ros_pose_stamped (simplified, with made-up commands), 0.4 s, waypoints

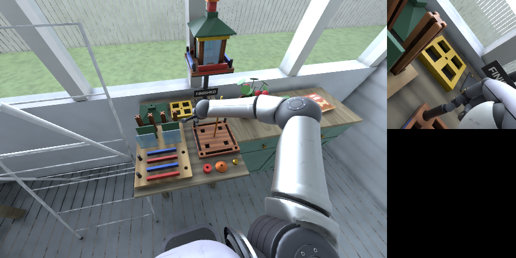R 598 -164 887, -1 0 -100, 100 -8 -1, 19, tips 12 17 104, 13 61 105, 5 36 62, -9 34 55. Base. Head -15 51. Camera 124 -22 1440, 61 -17 -78, -27 -96 0
pose: {position: {x: 0.5984, y: -0.1643, z: 0.8872}, orientation: {x: -0.733, y: -0.680, z: 0.002, w: 0.004}}
gripper: {position: 0.0195}
thumb: {thumb_x: 0.0123, thumb_y: 0.0166, thumb_z: 0.1042}
index: {index_x: 0.0126, index_y: 0.0613, index_z: 0.1054}
middle: {middle_x: 0.0054, middle_y: 0.0361, middle_z: 0.0618}
ring: {ring_x: -0.0086, ring_y: 0.0338, ring_z: 0.0551}
base: {forward: 0.0000, left: 0.0000, turn_left: 0.000}
head: {pan: -0.269, tilt: 0.890}

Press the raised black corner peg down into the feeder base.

pose: {position: {x: 0.5978, y: -0.1651, z: 0.8679}, orientation: {x: -0.733, y: -0.680, z: 0.007, w: 0.006}}
gripper: {position: 0.0196}
thumb: {thumb_x: 0.0125, thumb_y: 0.0163, thumb_z: 0.1042}
index: {index_x: 0.0125, index_y: 0.0620, index_z: 0.1055}
middle: {middle_x: 0.0054, middle_y: 0.0362, middle_z: 0.0618}
ring: {ring_x: -0.0086, ring_y: 0.0338, ring_z: 0.0552}
base: {forward: -0.0001, left: 0.0001, turn_left: 0.000}
